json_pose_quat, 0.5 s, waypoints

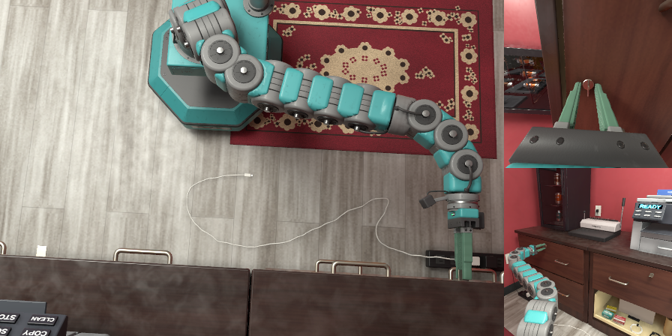R 676 625 676, 100 0 0, 0 3 -100, 26. Camera 663 168 1780, -17 -1 -99, -6 100 0
{"arm": {"position": [0.676, 0.625, 0.676], "rotation": [0.507, -0.494, 0.507, -0.492], "gripper": 0.026}}

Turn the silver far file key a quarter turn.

{"arm": {"position": [0.625, 0.625, 0.676], "rotation": [0.506, -0.493, 0.509, -0.492], "gripper": 0.068}}
